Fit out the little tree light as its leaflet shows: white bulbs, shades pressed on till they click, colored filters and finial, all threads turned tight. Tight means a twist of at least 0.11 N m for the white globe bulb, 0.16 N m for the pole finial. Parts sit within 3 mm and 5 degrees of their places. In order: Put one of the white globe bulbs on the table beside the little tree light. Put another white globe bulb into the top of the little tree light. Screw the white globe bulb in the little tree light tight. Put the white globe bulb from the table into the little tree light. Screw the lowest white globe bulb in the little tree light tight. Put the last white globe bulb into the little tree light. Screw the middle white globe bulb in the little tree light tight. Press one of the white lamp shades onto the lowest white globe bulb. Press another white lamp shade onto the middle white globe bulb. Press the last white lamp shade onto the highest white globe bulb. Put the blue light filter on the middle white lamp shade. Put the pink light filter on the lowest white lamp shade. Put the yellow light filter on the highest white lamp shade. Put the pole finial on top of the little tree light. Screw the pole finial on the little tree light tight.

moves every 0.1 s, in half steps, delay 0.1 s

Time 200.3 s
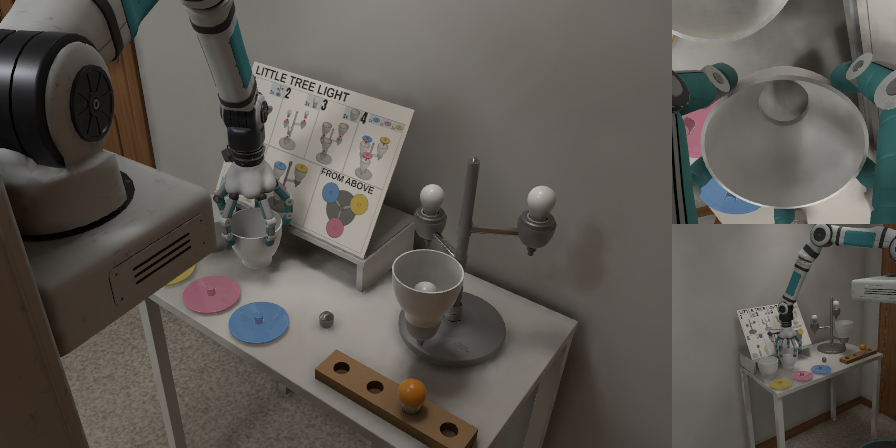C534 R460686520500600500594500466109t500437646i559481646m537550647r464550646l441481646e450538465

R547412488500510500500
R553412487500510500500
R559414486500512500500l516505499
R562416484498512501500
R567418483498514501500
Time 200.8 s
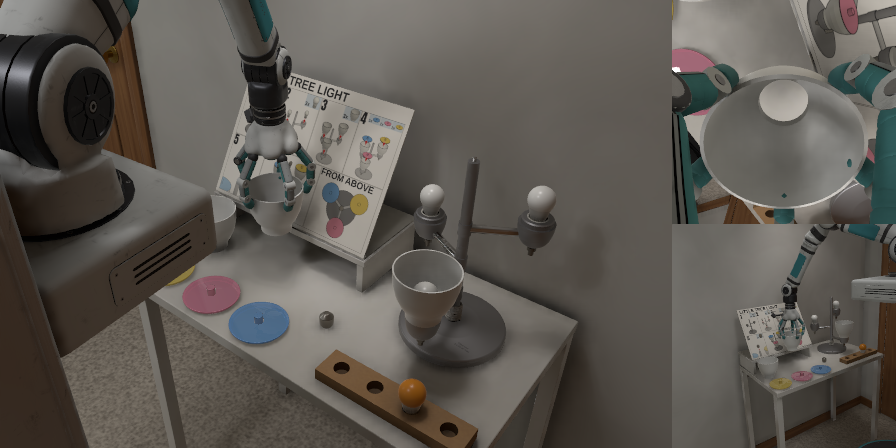C534 R471665518500600501591500459106t500438647i558481646m536549647r464549646l441481646e456520456

R570422484500514500500
R573426482499514498500
R578430482499516498500
R582434481500516500500
R584440480500516500500
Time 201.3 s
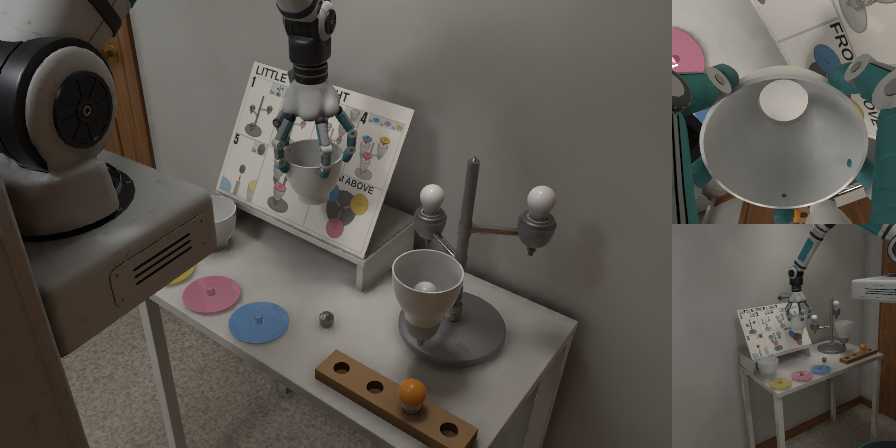C534 R493642513500600501584500445106t500438647i558481646m536549647r464549646l441480646e464508445

R585444479500518500500
R589448477500518500500
R594456479499516498500
R596464478499516498500
R596476478500518500500
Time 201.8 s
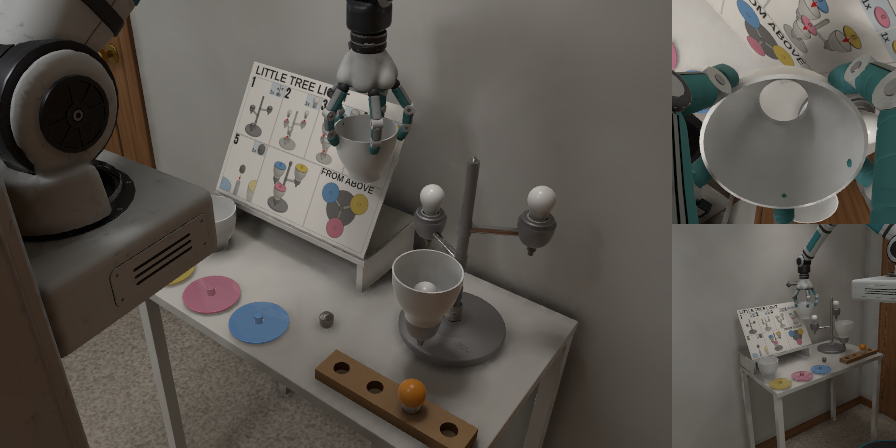C534 R517627508500600501574500432106t500438647i558481646m536549647r464549646l441480646e473504438

R596486478500518500500
R587496478500514500500
R572502480500512500500
R550504486499508498500
R530504491499504498500
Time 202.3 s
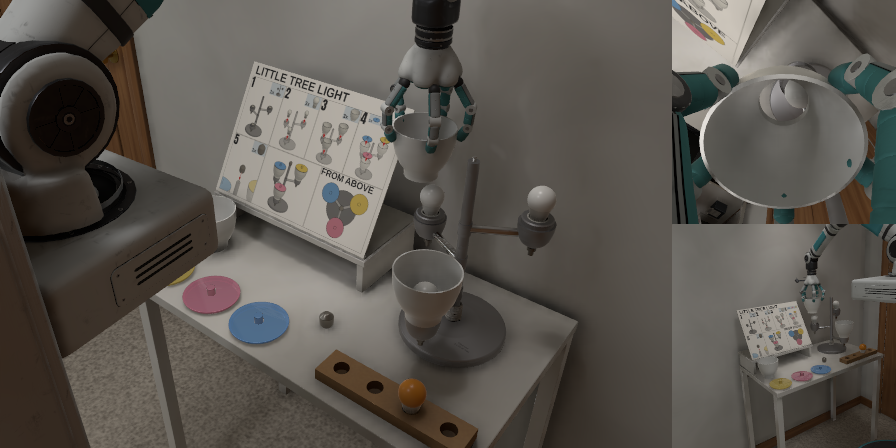C534 R542625502499600500563501422106t500438647i558481646m536549647r464549646l441480646e484510435

R511502496
hold
hold
hold
Rr509489499l516505499
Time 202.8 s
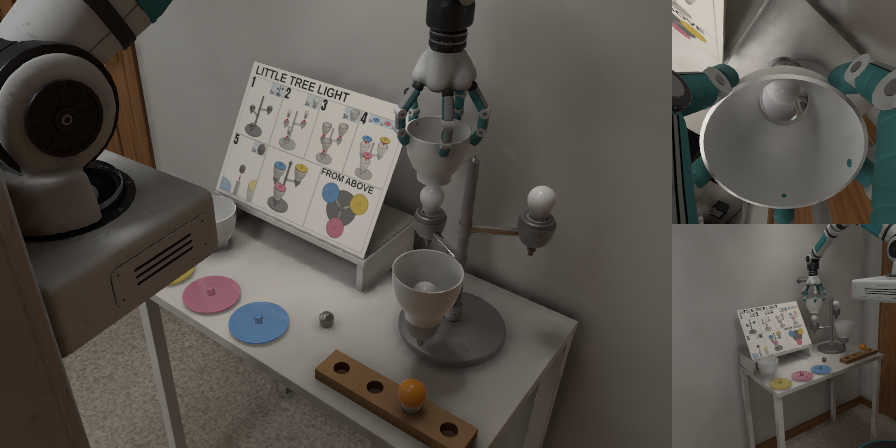C534 R546625501500600500561500421106t500438647i558481646m536549647r464549646l441480646e486513435

R501504497t500513499i480507498m488483497r513485498l521506498
R501516497t500514499i478507497m487482497r513483498l522507497
R499532498l523507497
R499548498t500514499
R499556498
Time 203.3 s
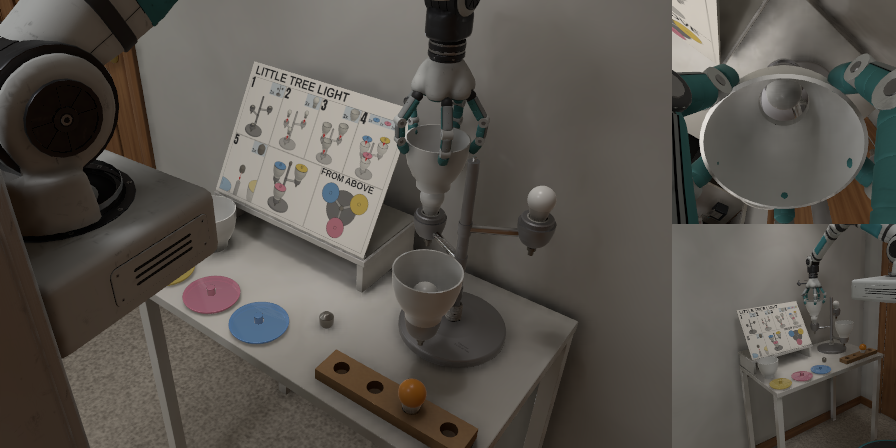C534 R546630501500600500561500421105t500439647i558481646m536549647r465549647l442480646e487515436

R500556496
R500546496
R501534497
R499524498
R499520498502500499500
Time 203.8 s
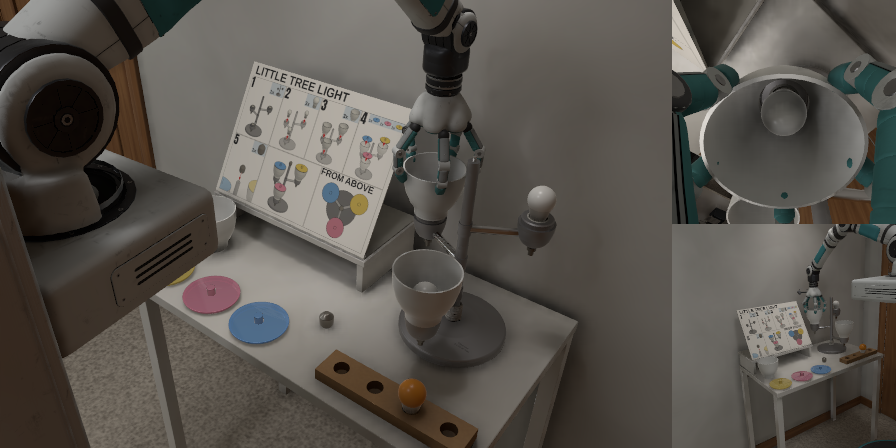C534 R546644501500600500561500421105t500439647i558481646m536549647r465549647l442480646e490522439

R499518498
R498518497
R498524497
R498526497r513482497l522508497
R499520498
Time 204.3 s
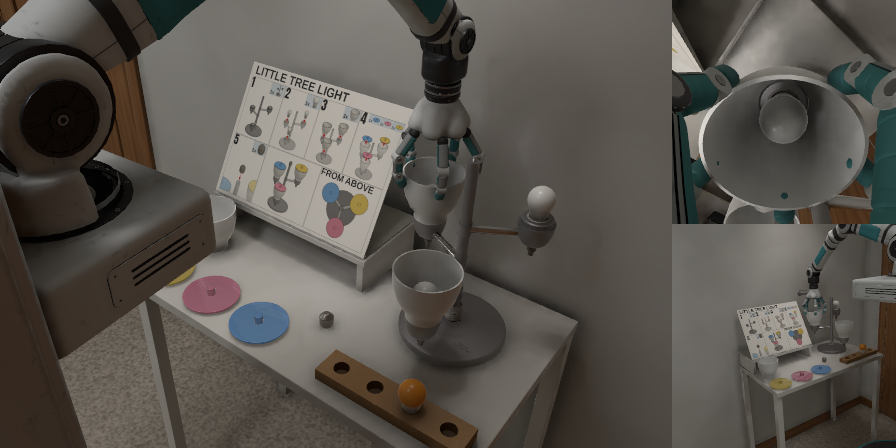C534 R546646501501600500561500421105t500439647i557481646m535549646r465549646l442480646e490524440

R498512497
R498504497
R498498497
R498494497
hold
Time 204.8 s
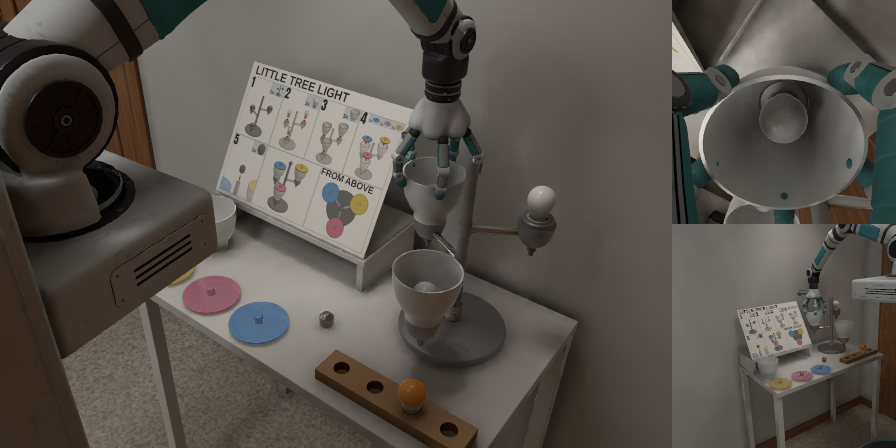C534 R546646501500600500561500421105t500439647i557481646m535549646r465549646l441481646e490524440

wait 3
Rt500507500i489504500m493491500r506491500l511504500
R499494498t500501500i499500500m499500500r500500501l500500501
Rt500499500i501500500m500501500r500501500l499500500
R499492498r500500499
R501486497t500499500m501500500r500500499l500500499
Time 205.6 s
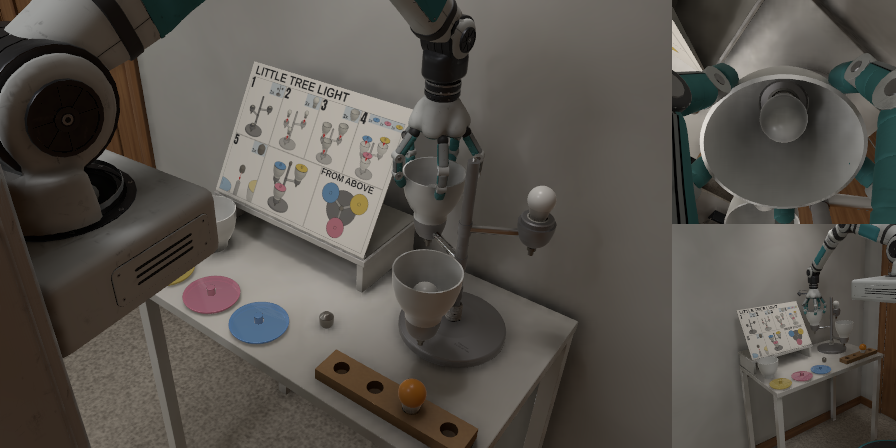C534 R546646501500600500561500421109t500438647i559480647m536550647r464551647l440480647e490523440

R498480497t500499500i501500500r499500500l499500500
R495472496t500495500i505498500m503504500r497504500l496499500
R491462496503500498500t500492500i508497500m505507500r494507500l493498500
R475456494508498493500t500493500i507498500r496505500l495498500
R456456493514496489500t500497500i503499500m502504500l497499500
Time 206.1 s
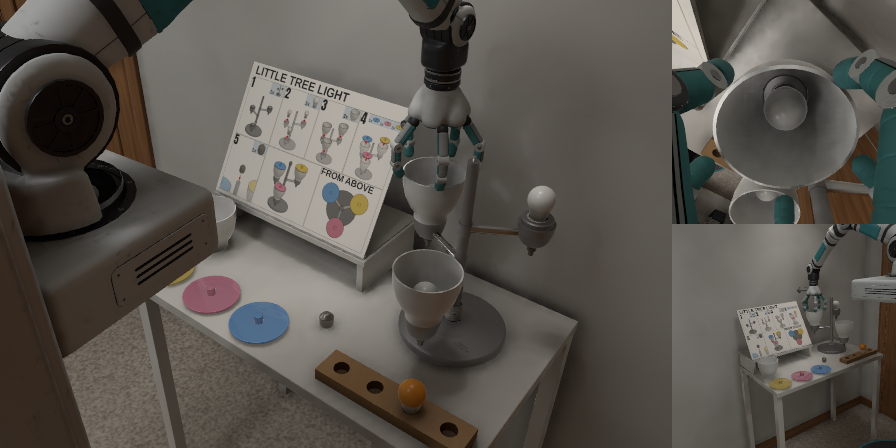C534 R545640501501600501561500421118t500433647i563479647m539553647r461554646l436479646e488518438

R432468492520494483500m500501500
R413482491527492479500t500501500
R403496497532490479500
R400508499533488478500
R402520503532486479500
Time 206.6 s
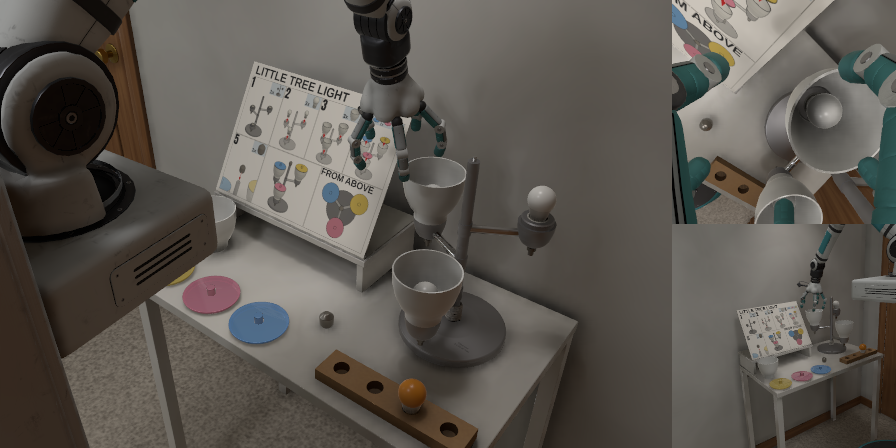C534 R528633501515597520566505425125t500430647i567478647m541557647r459557646l434478646e473498431

R404524506530486484500
R405530513528484488500
R403534516523484491500
R405536520514484496500
R407538520507484500500
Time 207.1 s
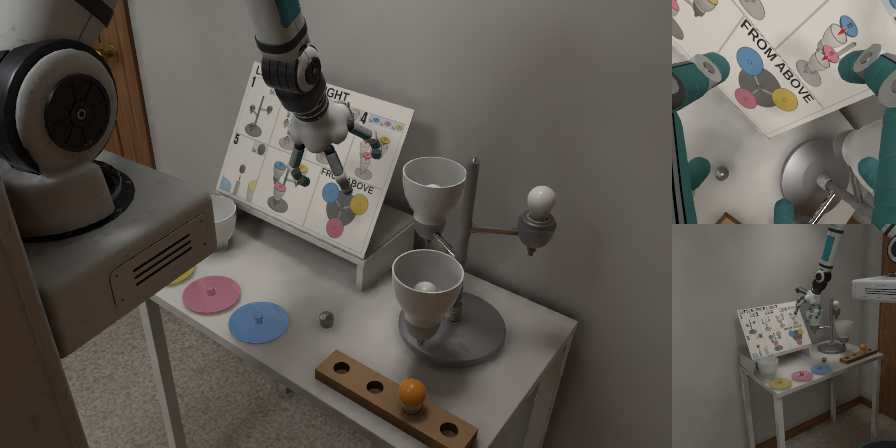C534 R499640505526583550578513439124t500430647i567478647m541557647r459557646l434478646e463496434

R411540523505482501500
R414542524504482502500
R416542527502484503500
R415542530500484504500
R416544531500484504500
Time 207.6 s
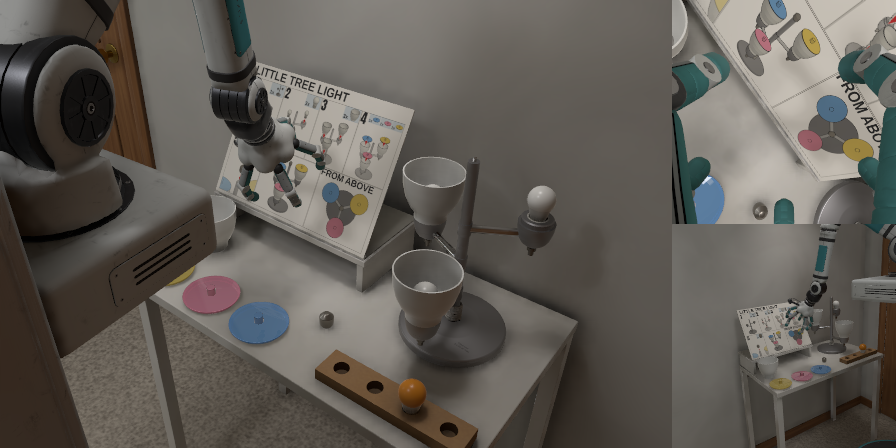C534 R476651512518581556586516451124t500430647i567478647m541557647r459557646l434478646e455505446

R418544535502484503500
R419544537502484503500
R421542540501486502500
R423540543501486502500
R426538544502486503500
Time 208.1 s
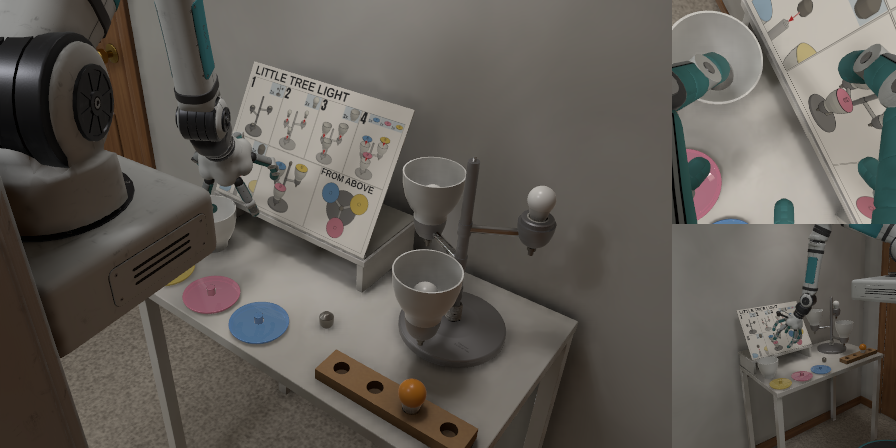C534 R451665524507581559592518465124t500430647i567478647m541557647r459557646l434478646e444517457

R435532543502488503500
R447526536502492503500
R464516526503494501500
R479508515503496501500
R491500505
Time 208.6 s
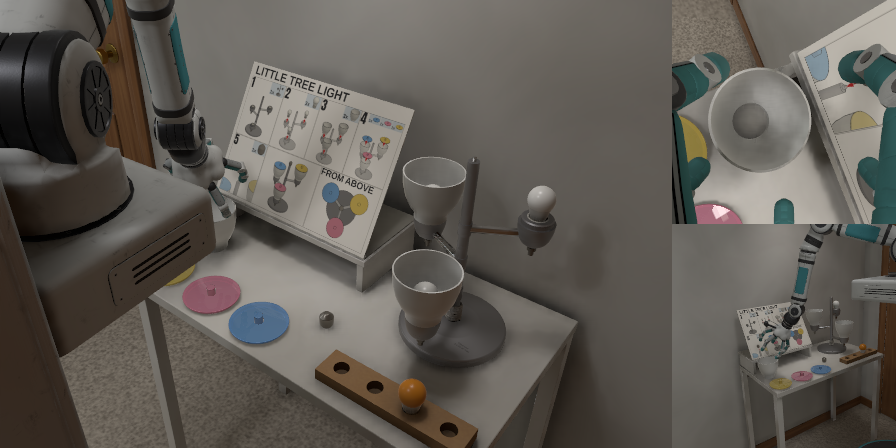C534 R434674535500580560595520474124t500430647i567478647m541557647r459557646l434478646e435528462

R497498499
hold
R501498497
hold
hold
R502498496
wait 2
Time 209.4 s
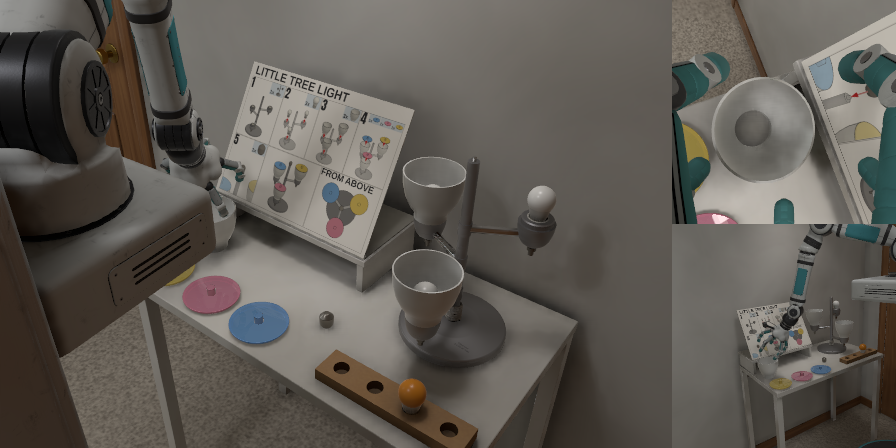C534 R433674537499580560595521475124t500430647i567478647m541557647r459557646l434478646e435529463

hold
R502498499496500500500
R500502500490500499500
R499506503483500499500
R498510504477500500500
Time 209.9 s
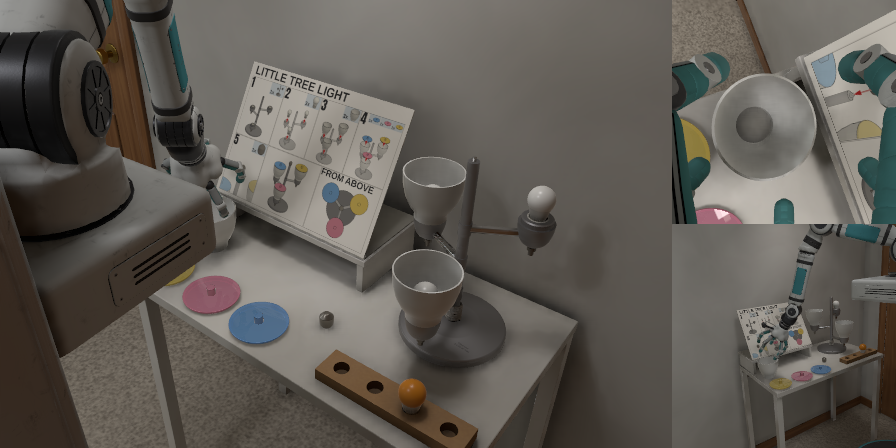C534 R433675537499583556595519474124t500430647i567478647m541557647r459557646l434478646e435529463

R499514505469500500500
R498516508462500499500
R498516508460500499500
R498518508460500499500
R498520508462500499500
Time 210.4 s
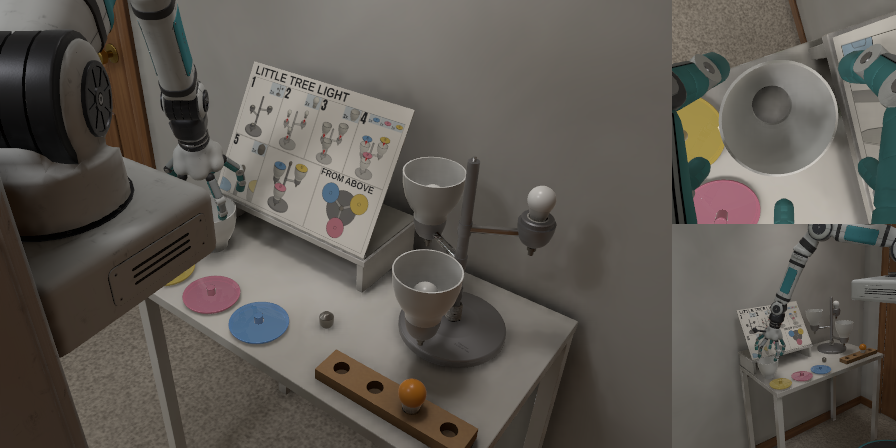C534 R432680539500597526595509469124t500430647i567478647m541557647r459557646l434478646e434534465

R497522507467500499500
R498524501474500499500
R500528500483500499500
R500528500491500501500
R499524498
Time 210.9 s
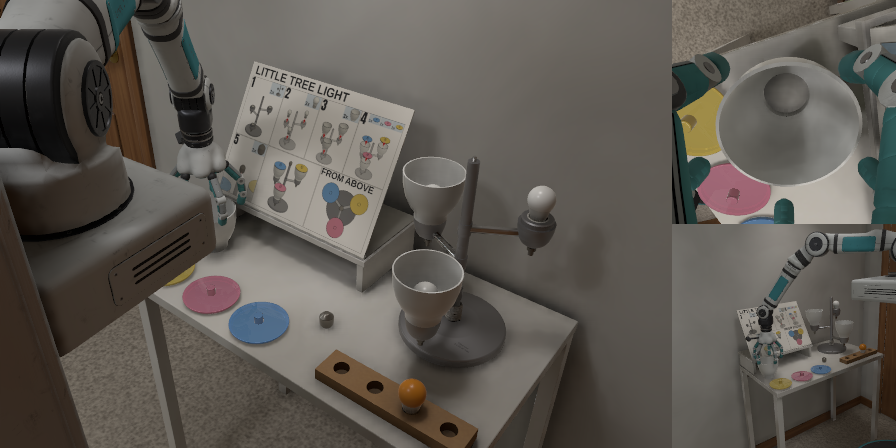C534 R432688540500600501595500468124t500430647i567478647m541557647r459557646l434478646e434550468

R501516497500500500500
R501510497
hold
R501500497
hold
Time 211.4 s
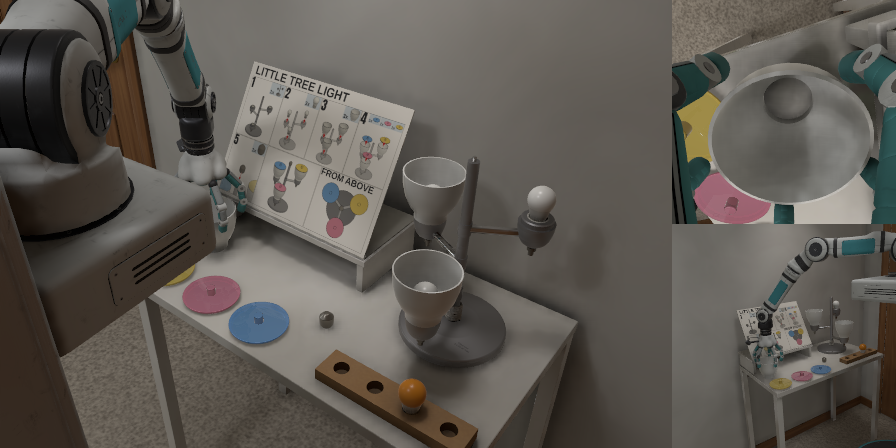C534 R432692540500600500595500468124t500430647i567478647m541557647r459557646l434478646e434555469

hold
R502498499t500501500i498501500r501498500l502501500
R503498501t500504500i495502500m498497500r503496500l505502500
R504500502
R504500502t500504500i495502500m498497500r503496500l505502500
R503500501i495502500m498496500r503495500l505502500
Ri495502500m498496500r503496500l505502500
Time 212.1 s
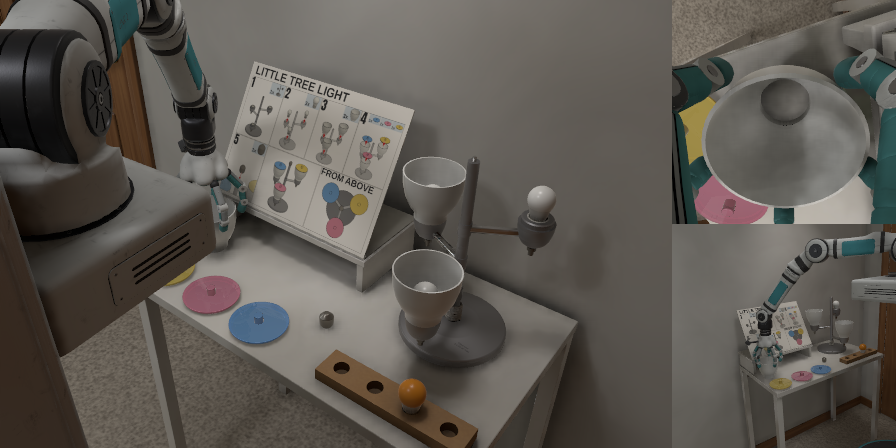C534 R432693541500600500595500468117t500434647i562480646m540555647r461553646l438480646e434557469

Rt500502500i495502500m497496500r503496500l505501500
R501498497t500503500i499500500m497497500r501500500l501500500
R501492497t500504500m497497500
R502482496t500504500m497496500
R509464495t500500499i497501500m499498500r502497500l503501500
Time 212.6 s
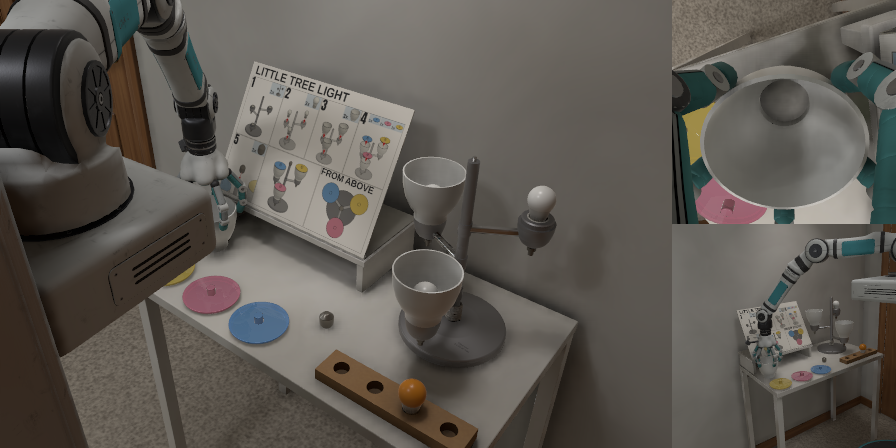C534 R433692541500600500595500468109t500437647i560481646m537551647r463551646l440481646e434557469

R516448492500502500500t500504500i491503500m495494500r506492500l509503500
R528432488500506500500t500508500i485505499m492489499r509487499l515505499
R539420484500508500500t500510500i484505499m490487499r510487499l516505499
R551414481500510500500r509487499l516505499
R558416477498510501500
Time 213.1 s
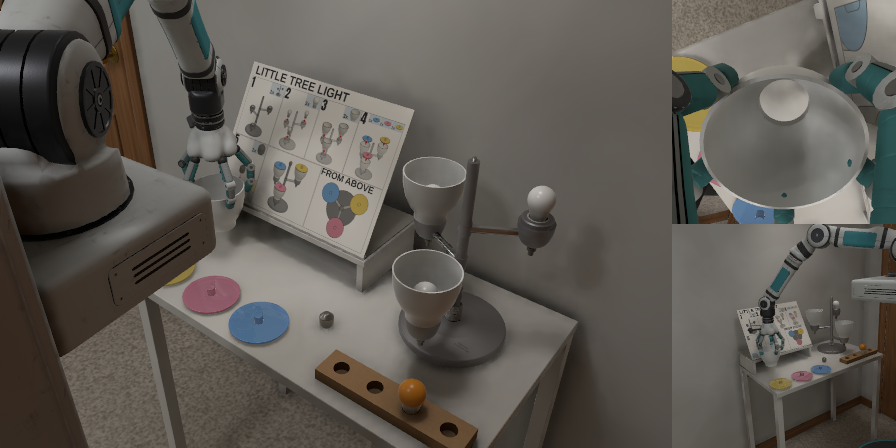C534 R440675538500600501593500464106t500438647i559481647m536549647r465549646l442481646e437541467

R563418476498512501500
R567420479499512498500r509488499
R570422477499512498500
R573424475498514501500
R577428477498516501500
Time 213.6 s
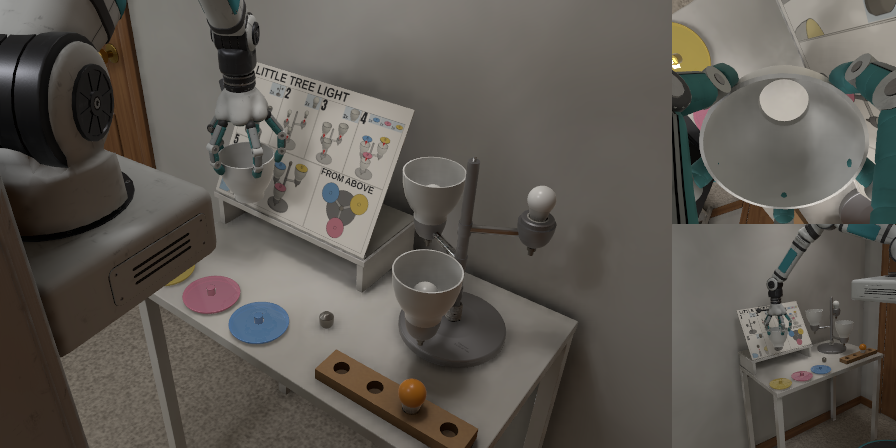C534 R458653532500600501588500453106t500438647i559481647m536549647r465549647l442481646e446522459

R579432476499516498500
R582436477499516498500
R583438476500516500500
R585440475500516500500
R587442474500516500500
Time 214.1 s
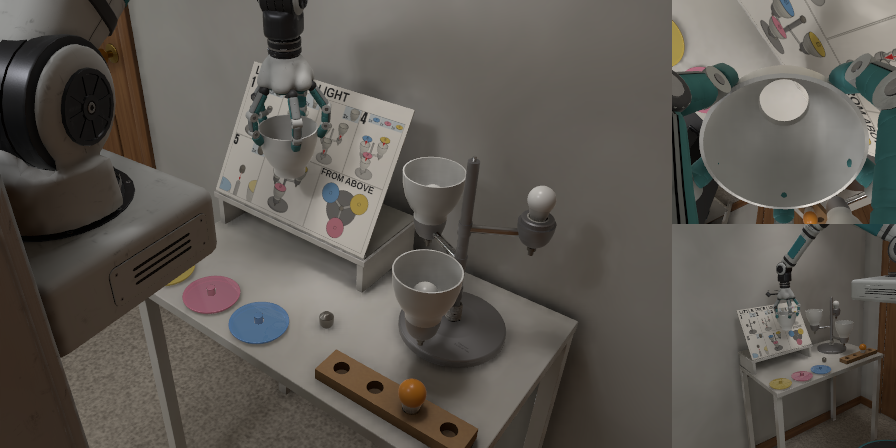C534 R481636526500600501580501440106t500438647i559481647m536549647r465549647l442481646e456510450

R587446474500518500500
R589448473499518498500
R590452472499516498500
R592454471500516500500
R593460468500518500500
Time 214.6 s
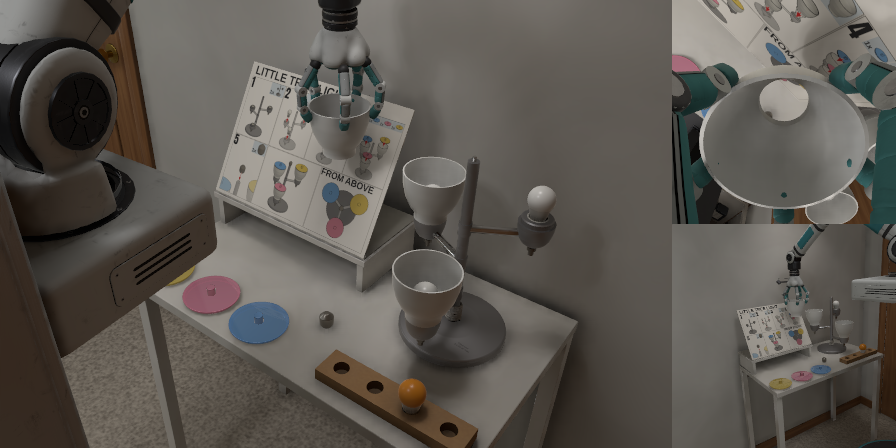C534 R505622519500600501569500428106t500438647i559481647m536549647r465549647l442481646e466504442

R594462467499518498500
R594464467499518498500
R593466465500518500500
R594468462500518500500
R595472460500518500500
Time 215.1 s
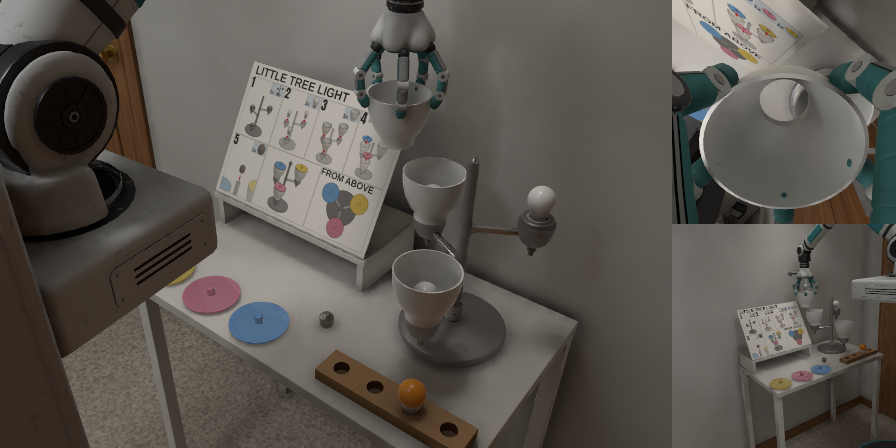C534 R531612509500600500555500417106t500438647i559481647m536549647r465549647l442481646e476504436

R593476456500516500500
R592478455499516498500
R591482450499518498500
R589486447500518500500
R586490441500516500500
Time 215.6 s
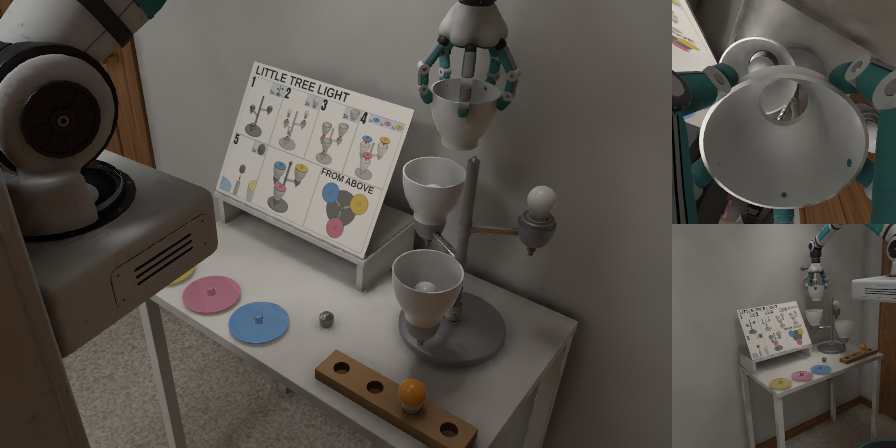C534 R557606497500600500541500409106t500438647i559481647m536549647r465549647l442481646e487509431

R584494438501516497500
R578500432501518497500
R572502429500516500500
R559506432500514500500
R548508441499512498500
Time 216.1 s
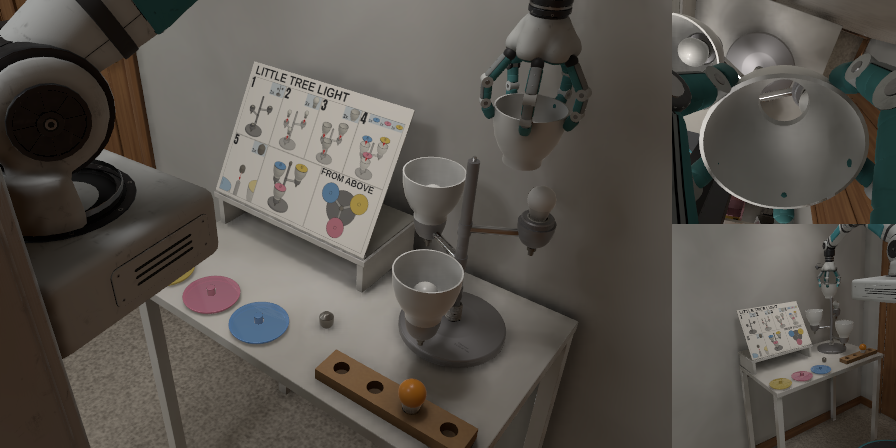C534 R577606481500600500527500404106t500438647i559481647m536549647r465549647l442481646e498514424

R531504458499510498500m492488499l516504499
R517502474500506500500
R506500487
hold
hold
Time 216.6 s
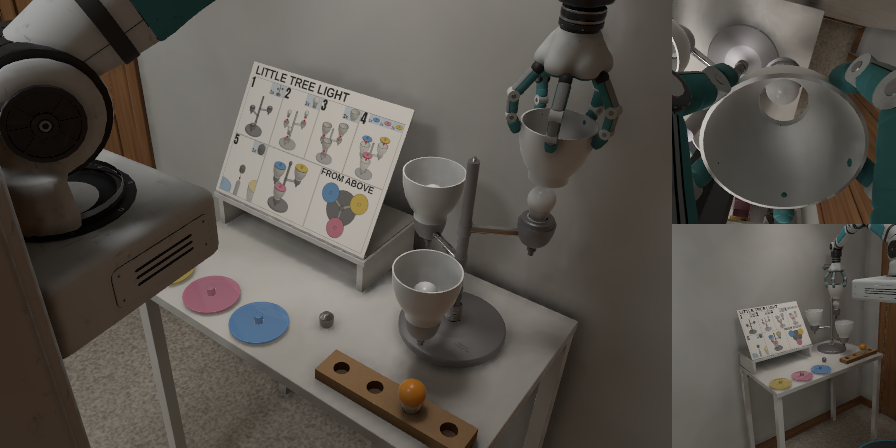C534 R586608471500600500520500402106t500438647i559481647m536549647r465549647l442481646e502517420

hold
hold
R495496499
hold
hold
R497498499
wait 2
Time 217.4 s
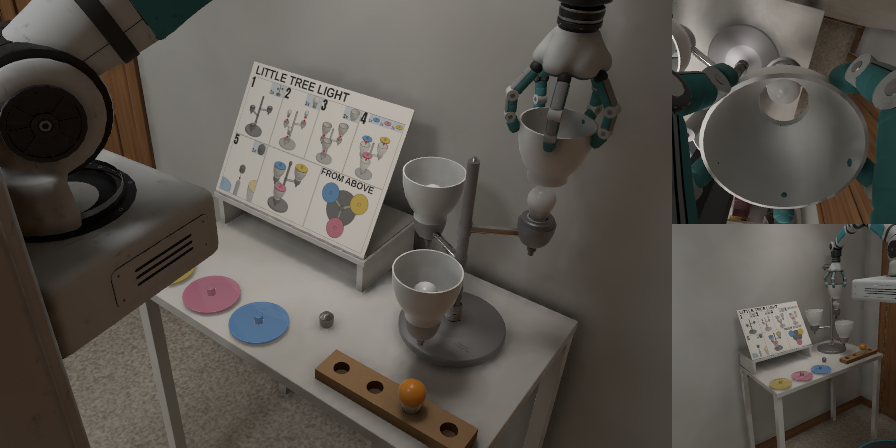C534 R585608471500600500520500402106t500438647i559481647m536549647r465549647l442481646e501516420

R496510498t500514499i479506498m488484498r512484498l521505498
R496526498t500515499i478506497m488483497r512482497l522506497
R499542498
R499552498m488483497l523506497
R498556497
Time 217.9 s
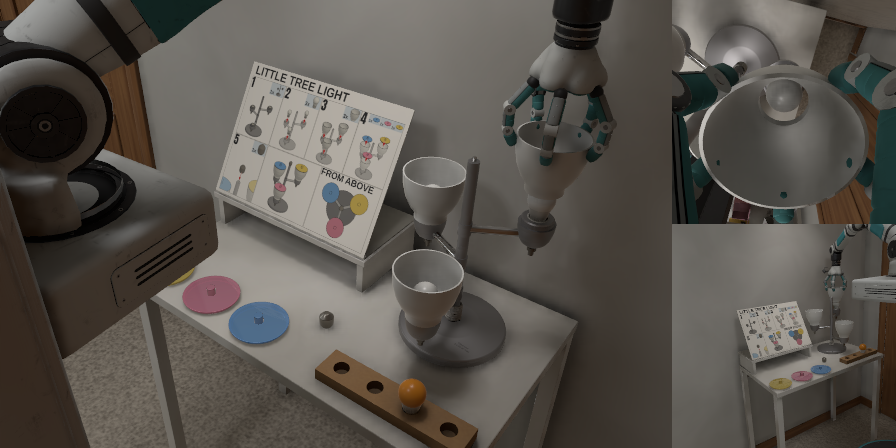C534 R585613471500600500520500402105t500438647i558480646m536548647r465548646l442481646e502518420

R499552498
R497542499
R497528499
R496520498
R498518497
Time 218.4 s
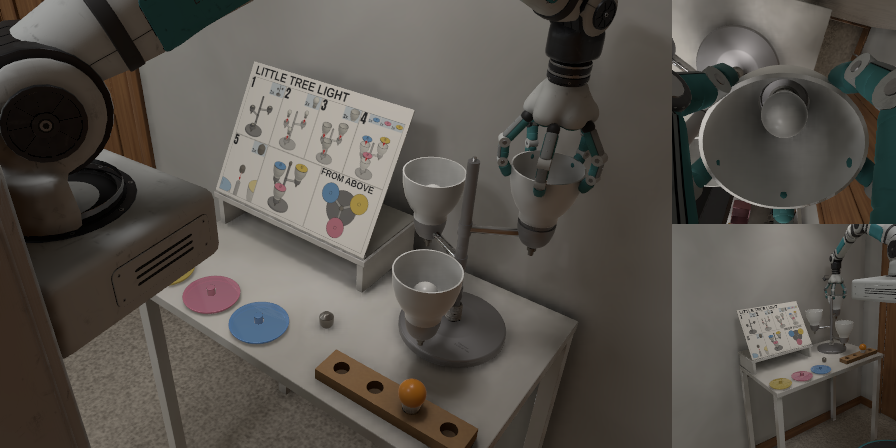C534 R585627471500600500520500402105t500438647i558480646m536548647r465548646l442481646e505524422

R499516498
R497520499
R497524499
Ri479508497m487483497r513483497l522508497
R497516499
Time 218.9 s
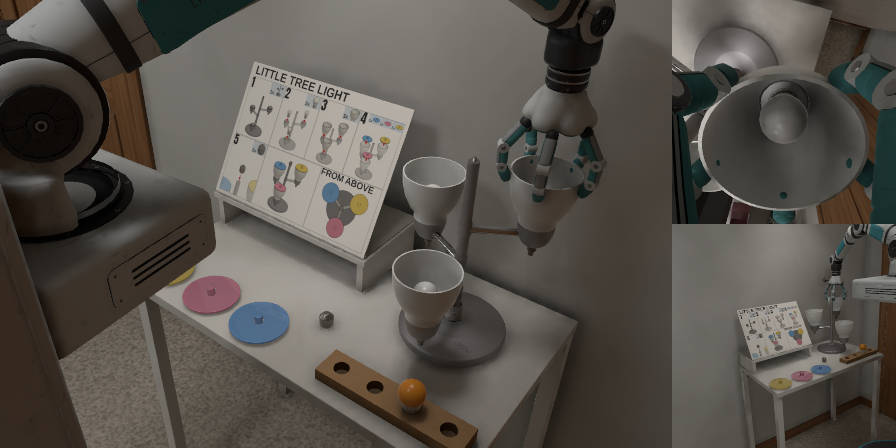C534 R585629471500600500520500402105t500438647i558481646m535548646r464548646l442481646e506526422

R497506499
R497500499
R496494498
hold
hold
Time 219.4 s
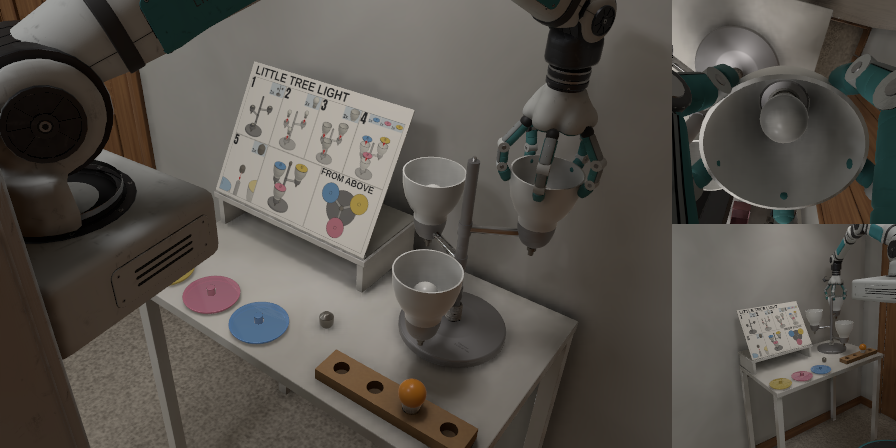C534 R585629471500600500520500402105t500438647i558481646m535549646r465549646l442481646e505525422

R497494499t500507500i489503500m494491500r507491500l511504500
R497492499t500501500i499500500m499500500r500500501l500500501
Rt500499500i501500500m500501500r499500500l499500500
Rr500500499
Rt500499500i501500500m501500500l500500499
Rt500499500r500501500l499499500
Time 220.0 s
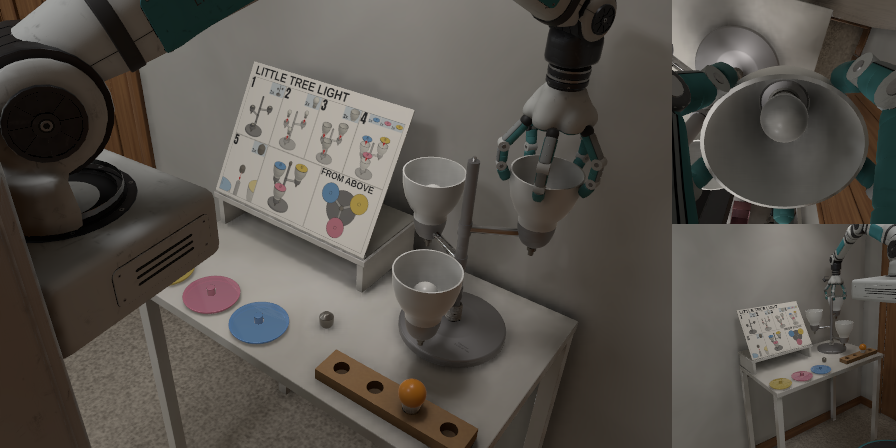C534 R585628471500600500520500402109t500437647i560481646m536551647r463550646l440481647e505525422

Rt500495500i504498500m503504500r497504500l496498500
Rt500493500i507497500m505507500r495507500l493497500
Rt500495500i506498500m504506500r496505500l495498500
Ri503499500m502503500
hold
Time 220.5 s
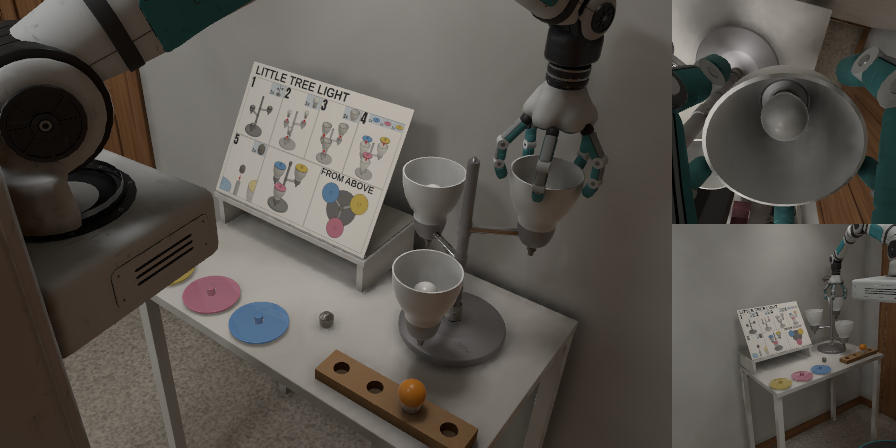C534 R585628471500600500520500402122t500431647i566479647m541556647r460556646l435479646e505524422

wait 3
R499492498
R499482498
R498468497
R496458498
R497458499
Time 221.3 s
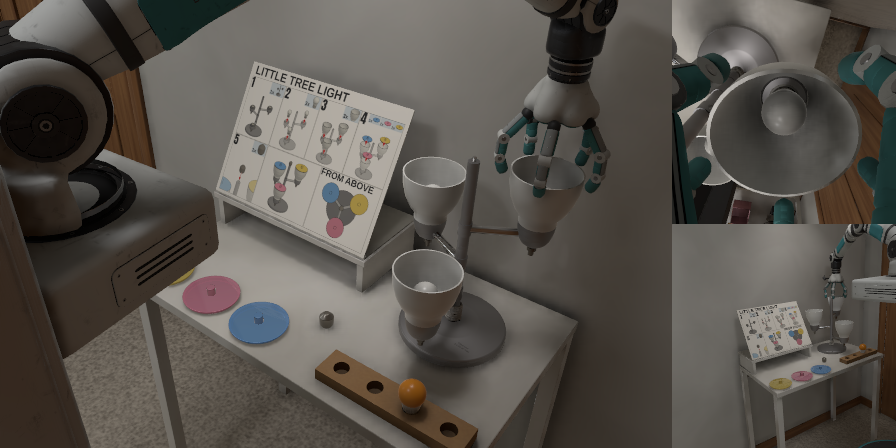C534 R585626471500600500520500402123t500431647i566478647m541557647r459556646l434479647e504523422

R497466499
R499478498
hold
hold
hold
